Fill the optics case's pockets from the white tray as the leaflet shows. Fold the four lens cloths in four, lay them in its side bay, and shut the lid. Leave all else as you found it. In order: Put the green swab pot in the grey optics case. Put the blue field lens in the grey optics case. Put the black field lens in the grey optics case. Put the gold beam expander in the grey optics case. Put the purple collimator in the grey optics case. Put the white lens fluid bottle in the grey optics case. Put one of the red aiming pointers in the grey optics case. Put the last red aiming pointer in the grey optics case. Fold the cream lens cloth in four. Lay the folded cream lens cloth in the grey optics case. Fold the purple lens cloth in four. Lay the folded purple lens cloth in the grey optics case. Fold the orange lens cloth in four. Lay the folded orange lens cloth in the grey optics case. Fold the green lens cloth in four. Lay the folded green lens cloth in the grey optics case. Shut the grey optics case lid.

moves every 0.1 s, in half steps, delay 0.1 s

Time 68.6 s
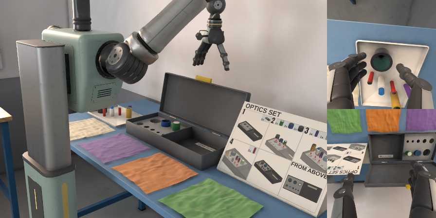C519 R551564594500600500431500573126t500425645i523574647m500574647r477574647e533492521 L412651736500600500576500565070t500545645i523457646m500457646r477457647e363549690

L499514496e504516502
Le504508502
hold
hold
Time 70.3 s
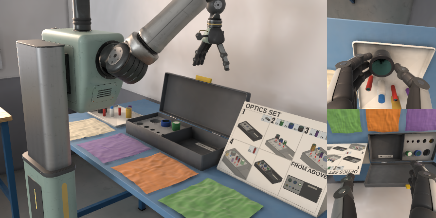C519 R551564594500600500431500573126t500425645i523574647m500574647r477574647e533492521 L412654736500600500576500565056t500538645i523472647m500464647r477472647e363551690

Li500505500r500506500
Li500499500r500506500
Lt500495499i500501499m500503499r500502499
Lt500488498i500504499m500506499r500503498
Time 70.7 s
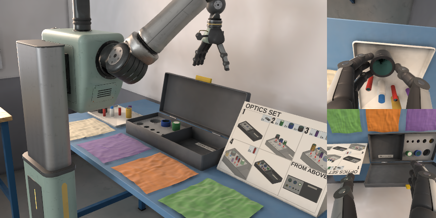C519 R551564594500600500431500573126t500425645i523574647m500574647r477574647e533492521 L412654736500600500576500565055t500538645i523473646m500466647r477476647e363551690

Lt500481496i500508498m500509498r500507497
Lt500481496i500509498m500509498r500508497
Li500510498m500510498r500509498
Lr500509498
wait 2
L499486498
L499472498
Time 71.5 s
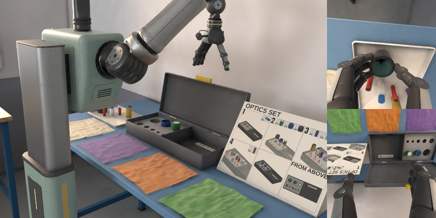C519 R551564594500600500431500573126t500425645i523574647m500574647r477574647e533492521 L412653736500600500576500565052t500536645i523474646m500466646r477477646e363551690

L500452497
L501434494
L504420495
L507416492
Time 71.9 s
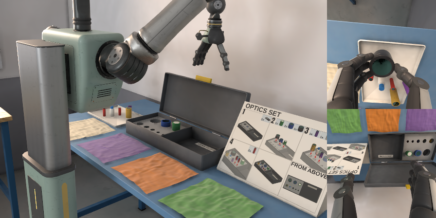C519 R551564594500600500431500573126t500425645i523574647m500574647r477574647e533492521 L412641736500600500576500565052t500536645i523474646m500466646r477477646e360547688

L523434480
L542456465
L557478453
L568490445e535478509
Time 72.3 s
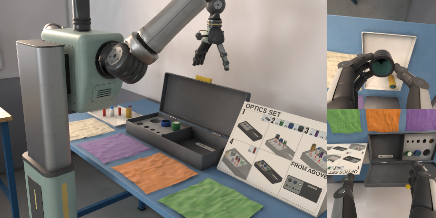C519 R551564594500600500431500573126t500425645i523574647m500574647r477574647e533492521 L420631730500600500576500565052t500536645i523474646m500466646r477477646e361544689

L572496439e543472510
L569494439e543480510
L569496439e546488510
L570498441e551492511
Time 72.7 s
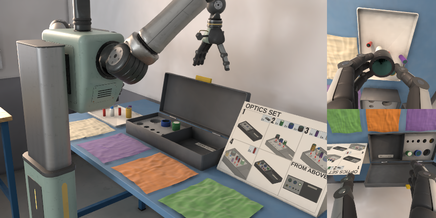C519 R551564594500600500431500573126t500425645i523574647m500574647r477574647e533492521 L433631718500600500576500565052t500536645i523474646m500466646r477477646e367540690

L572496439e556492510
L572496439e562488508
L570496441e564478504
L571496438e567476501
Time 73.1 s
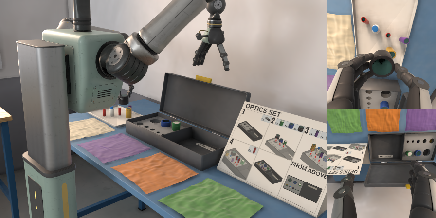C519 R551564594500600500431500573126t500425645i523574647m500574647r477574647e533492521 L451631704500600500576500565052t500536645i523474646m500466646r477477646e382537692

L570496441e573484499
L568498440e572492498
L570496441
L570496441
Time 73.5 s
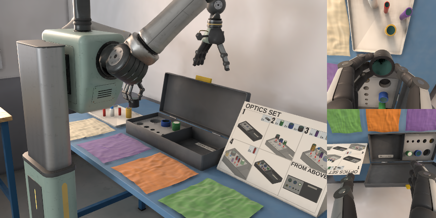C519 R551564594500600500431500573126t500425645i523574647m500574647r477574647e533492521 L467631691500600500576500565052t500536645i523474646m500466646r477477646e398534691

L569496442
L570496441
L568496440
L566498441e576498477
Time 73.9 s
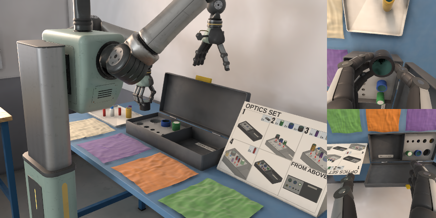C519 R551564594500600500431500573126t500425645i523574647m500574647r477574647e533492521 L482631679499600500576500565052t500536645i523474646m500466646r477477646e414535688

L559504449e570502476
L549512459e560512479
L529528475e539520488
L510540490e522526496
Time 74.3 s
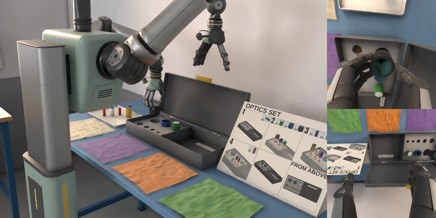C519 R552564594500600500431500573126t500425645i523574647m500574647r477574647e533492521 L493633670499600500576500565052t500536645i523474646m500466646r477477646e424535685

L498536497e510522500
L496524498
L497510500
hold
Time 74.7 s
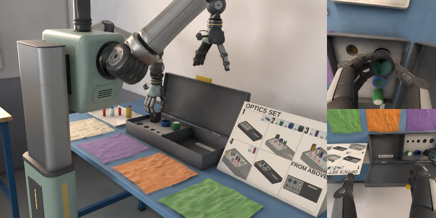C519 R551564594500600500431500573126t500425645i523574647m500574647r477574647e533492521 L494641670500600500576500565052t500536645i523474646m500466646r477477646e427540684

hold
hold
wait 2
L496498501
hold
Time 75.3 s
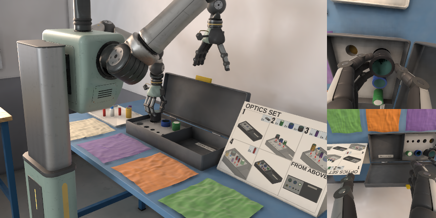C519 R552564594500600500431500573126t500425645i523574647m500574647r477574647e533492521 L494641670500600500576500565052t500536645i523474646m500466646r477477646e427540684

hold
hold
L496502498
L496506498
L496506498
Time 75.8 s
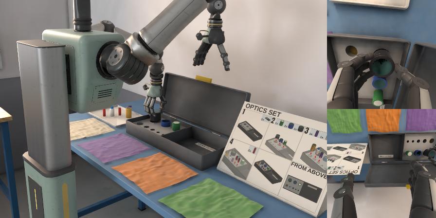C519 R552564594500600500431500573126t500425645i523574647m500574647r477574647e533492521 L493642670500600500576500565052t500536645i523474646m500466646r477477646e427541685

L497504500
L499506498
L499506498
L497508500
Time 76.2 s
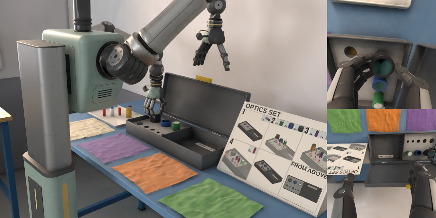C519 R551564594500600500431500573126t500425645i523574647m500574647r477574647e533492521 L493643670500600500576500565052t500536645i523474646m500466646r477477646e427541685

L497508500
L497508500
L497508500
L497508500
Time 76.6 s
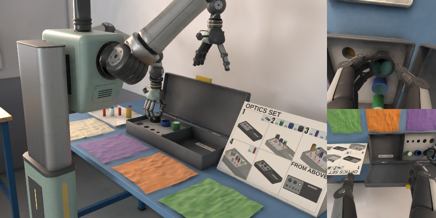C519 R552564594500600500431500573126t500425645i523574647m500574647r477574647e533492521 L493646670500600500576500565052t500536645i523474647m500466646r477477646e428543685

L497506500
hold
L496500498
hold
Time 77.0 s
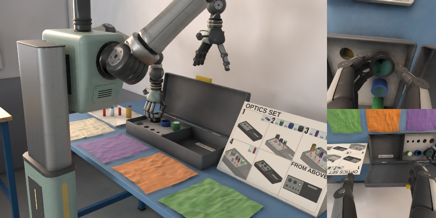C519 R552564594500600500431500573126t500425645i523574647m500574647r477574647e533492521 L493647670500600500576500565052t500536645i523474646m500466646r477477646e428544685

hold
L497500500t500486498i500508498m500508499r500506499
Lt500495500i500503500m500503500r500502500
Lt500501500i500499500m500499500r500499500
hold
Li500499500m500499500r500499500
Lt500501500i500499500m500499500r500499500
Lt500502500i500497500m500497500r500497500
Lt500507500i500490500m500494500r500490500
Lt500508500i500488500m500493500r500484499
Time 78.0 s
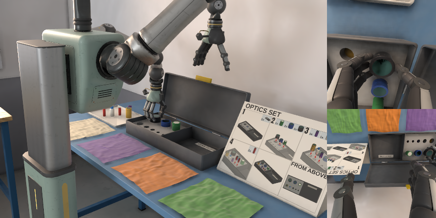C519 R552564594500600500431500573126t500425645i523574647m500574647r477574647e533492521 L493648670500600500576500565058t500539645i523471647m500464647r477473647e428544685

Lt500505500m500496500r500487500
Lt500501500m500499500r500493500
Lt500498500m500501500
hold
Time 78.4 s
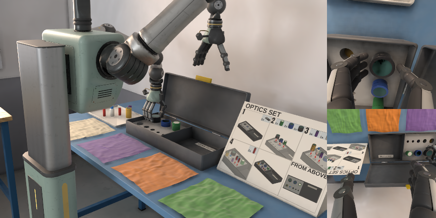C519 R552564594500600500431500573126t500425645i523574647m500574647r477574647e533492521 L493648670500600500576500565066t500543645i523460647m500459647r477460647e428544685

Lt500497500
Lt500498500
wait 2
L499486498
L497472500t500498500i500502500m500502500r500502500
L497452500t500495500i500505500m500505500r500505500
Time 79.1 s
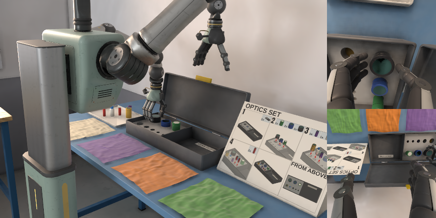C519 R552564594500600500431500573126t500425645i523574647m500574647r477574647e533492521 L493645670500600500576500565065t500542645i523460647m500460647r477460647e427542685

L494440502m500505500
L481446517t500495500i500505500m500505500r500505500
L466462534t500495500i500505500m500505500r500505500
L450480554t500499500i500501500m500501500r500501500e449484516
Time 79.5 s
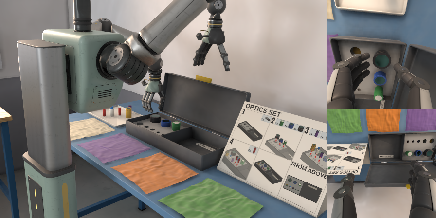C519 R552564594500600500431500573126t500425645i523574647m500574647r477574647e533492521 L490635672500600500576500565055t500538645i523465647m500465647r477465647e424538685

L442494562t500495499i500503499m500503499r500503499e445492517
L439498565t500499500i500501500m500501500r500502500e442498517
L438500563t500497500i500502500m500501500e441502515
L436498565t500492499i500504500m500504500r500504500e441500512
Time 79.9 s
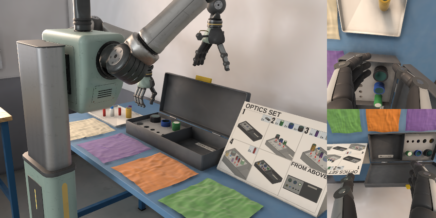C519 R551564594500600500431500573126t500425645i523574647m500574647r477574647e533492521 L478633686500600500576500565050t500535645i523468646m500467646r477468646e411535689

L439498565t500498500i500501500m500501500r500501500
L440498564t500501500i500499500r500499500
L439500562
L440500564
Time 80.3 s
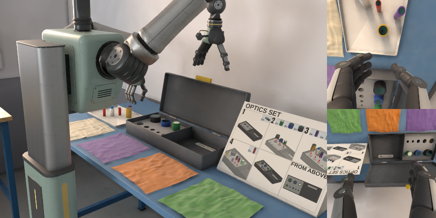C519 R551564594500600500431500573126t500425645i523574647m500574647r477574647e533492521 L465633701500600500576500565046t500532645i523469646m500469646r477469647e398536692

L444502561
L456514544
L471528528
L487532513
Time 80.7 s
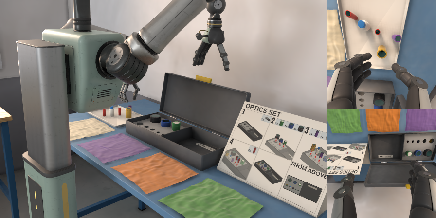C519 R551564594500600500431500573126t500425645i523574647m500574647r477574647e533492521 L454636713500600499576500565047t500533645i523468646m500469646r477468647e388538693

L496526501
L499514496
hold
hold
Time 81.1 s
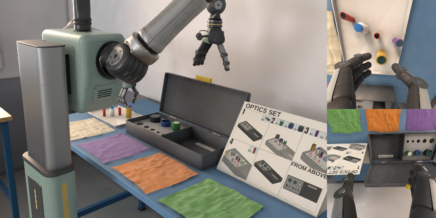C519 R551564594500600500431500573126t500425645i523574647m500574647r477574647e533492521 L453641714500600500576500565047t500533645i523468646m500469646r477468647e388541693

hold
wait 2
L500498497
L502498496
hold
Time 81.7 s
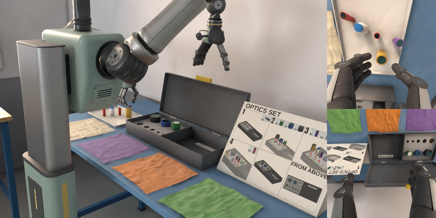C519 R551564594500600500431500573126t500425645i523574647m500574647r477574647e533492521 L454641714500600500576500565047t500533645i523468646m500469646r477468647e388540693

hold
L499498498
hold
L499504498
L499516498t500496500i500502500m500502500r500502500e513502500
L499528498t500499500i500501500m500501500r500501500
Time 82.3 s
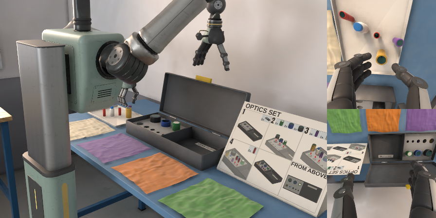C519 R551564594500600500431500573126t500425645i523574647m500574647r477574647e533492521 L453643714500600500576500565047t500533645i523469646m500469646r477468647e389541693

L499536498t500497500i500501500m500501500r500502500
L498538497t500492498i500504499m500504499r500505499
L499528498t500498500i500501500m500501500r500501500
L499514498t500501500
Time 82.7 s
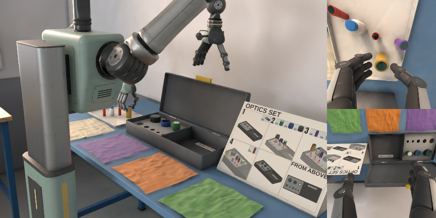C519 R551564594500600500431500573126t500425645i523574647m500574647r477574647e533492521 L454650714500600500576500565039t500528644i523471646m500471646r477472646e391544693

hold
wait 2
Lt500499500i500501500m500501500r500501500
Lt500496500i500505500m500504500r500505500
hold
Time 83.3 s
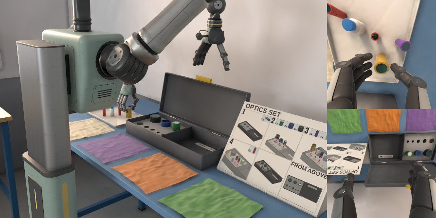C519 R551564594500600500431500573126t500425645i523574647m500574647r477574647e533492521 L454651714500600500576500565041t500530644i523471646m500471646r477471646e391545694

Li500505500m500504500r500505500
Lt500496500i500504500m500504500r500505500
Li500504500m500504500r500505500
Lt500496500i500504500m500504500r500505500
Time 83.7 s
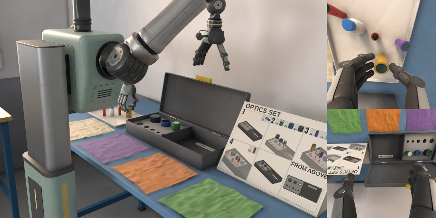C519 R551564594500600500431500573126t500425645i523574647m500574647r477574647e533492521 L454651714500600500576500565033t500526644i523477646m500476646r477477646e391545694

Lt500502500i500504500m500499500r500505500
Li500504500m500499500r500505500
Li500504500r500505500
Li500504500r500505500
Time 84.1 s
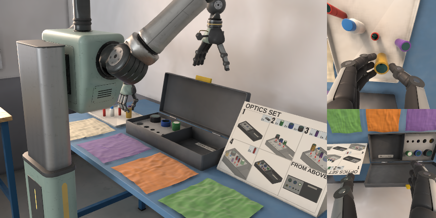C519 R551564594500600500431500573126t500425645i523574647m500574647r477574647e533492521 L454651714500600500576500565034t500527644i523481646m500476647r477483646e391545694

Li500504500r500505500
Li500504500r500505500
Li500504500r500505500
Lt500501500i500504500r500505500
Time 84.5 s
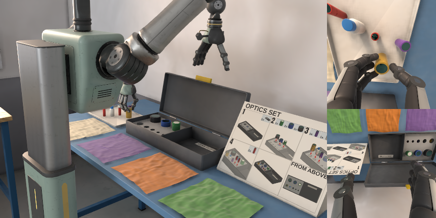C519 R551564594500600500431500573126t500425645i523574647m500574647r477574647e533492521 L454651714500600500576500565034t500528644i523486646m500476647r477489647e391545694

Li500504500r500505500
Li500504500r500505500
Li500505500
Li500505500
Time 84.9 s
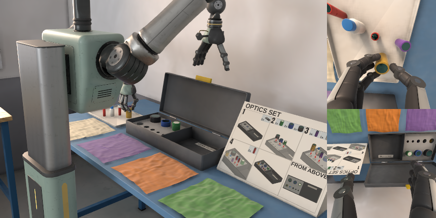C519 R551564594500600500431500573126t500425645i523574647m500574647r477574647e533492521 L454651714500600500576500565035t500528644i523490646m500476647r477493647e391545694

Li500505500
Lt500498500i500500499m500502500r500502499
Lt500494499i500501498m500504499r500504498
Lt500492498i500502498m500505499r500505498
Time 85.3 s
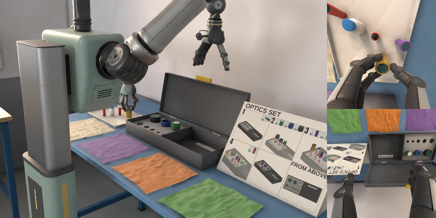C519 R551564594500600500431500573126t500425645i523574647m500574647r477574647e533492521 L454651714500600500576500565034t500528644i523494646m500476647r477496646e391545694

hold
Lt500493498i500503499m500504499
hold
Li500504499m500505499
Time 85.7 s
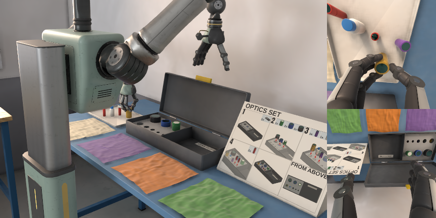C519 R551564594500600500431500573126t500425645i523574647m500574647r477574647e533492521 L454651714500600500576500565030t500525644i523495645m500478646r477499645e391545694

hold
Lt500493499
hold
L500488497t500492498r500503499
L500474497m500506498
L499454498
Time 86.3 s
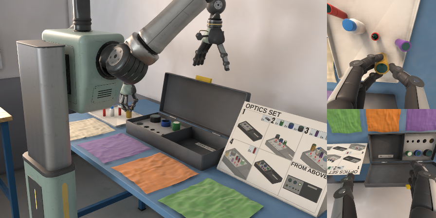C519 R551564594500600500431500573126t500425645i523574647m500574647r477574647e533492521 L454650714500600500576500565030t500525644i523495645m500477646r477499646e390543693

L499438496
L502426493
L505424486
L512444463
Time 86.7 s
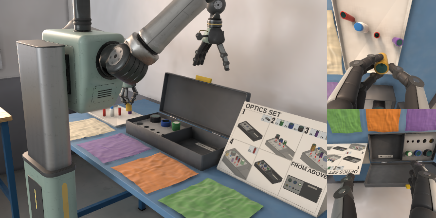C519 R551564594500600500431500573126t500425645i523574647m500574647r477574647e533492521 L454638713500600500576500565030t500525644i523495645m500477646r477500645e388539693

L520468441e510482497
L525486425e523486497
L531494416i500503499m500508498r500501500e527492499
L530498411e534496499
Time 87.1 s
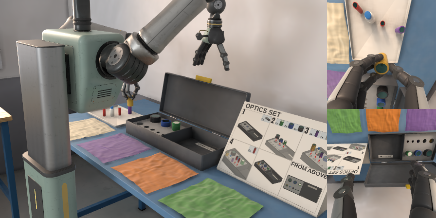C519 R551564594500600500431500573126t500425645i523574647m500574647r477574647e533492521 L458630700500600500576500565030t500525644i523495645m500477646r477500645e390534692

L528498412e534496499
L530498414e539498498
L530498414e545494496
L530498414
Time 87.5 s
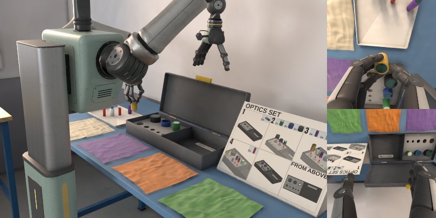C519 R551564594500600500431500573126t500425645i523574647m500574647r477574647e533492521 L464630683500600500576500565029t500525644i523496645m500477646r477500645e396534692

L531498413
L528500418
L524506426
L516520449
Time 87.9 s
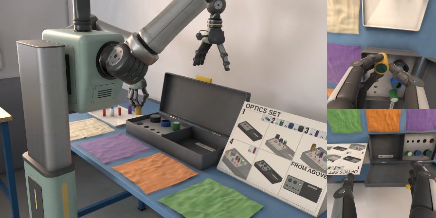C519 R551564594500600500431500573126t500425645i523574647m500574647r477574647e533492521 L471631665500600500576500565029t500525644i523496645m500477646r477500645e407533690

L506534472499500498500
L501534492
L496526498
L497512500
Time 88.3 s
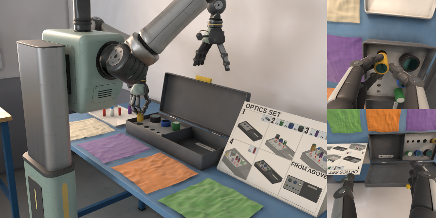C519 R552564594500600500431500573126t500425645i523574647m500574647r477574647e533492521 L474638658500600500576500565029t500525644i523496645m500477646r477500645e414538689

hold
hold
L498502497
L498508497
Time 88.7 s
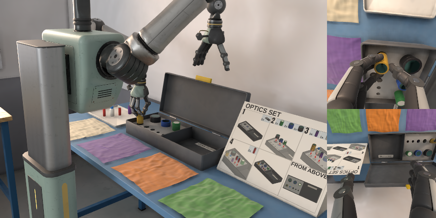C519 R551564594500600500431500573126t500425645i523574647m500574647r477574647e533492521 L474639658500600500576500565029t500525644i523496645m500477646r477500645e414538689

L498508497
L499506498
L499506498
L498506497
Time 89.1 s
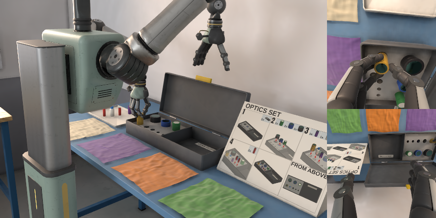C519 R551564594500600500431500573126t500425645i523574647m500574647r477574647e533492521 L474641657500600500576500565029t500525644i523496645m500477646r477500645e414540689

L496508498
L497510500
L497510500
L499510498e510504497
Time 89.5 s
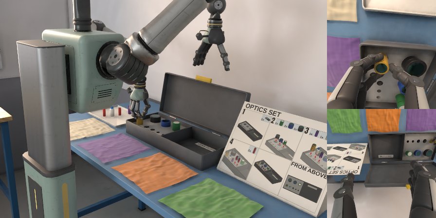C519 R551564594500600500431500573126t500425645i523574647m500574647r477574647e533492521 L473643657500600500576500565029t500525644i523496645m500477646r477500645e415541689

L499508498t500492498i500503499r500500501e506500498
L499508498
hold
hold
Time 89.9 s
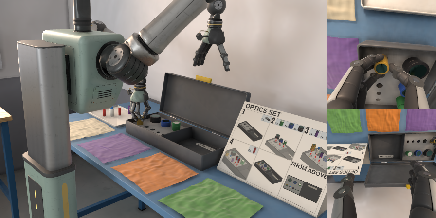C519 R551564594500600500431500573126t500425645i523574647m500574647r477574647e533492521 L474645657500600500576500565029t500525644i523496645m500478646r477500646e415541689

hold
Lt500494499i500502500m500506499
Lt500498500i500501500m500502500
Lt500501500i500499500m500499500
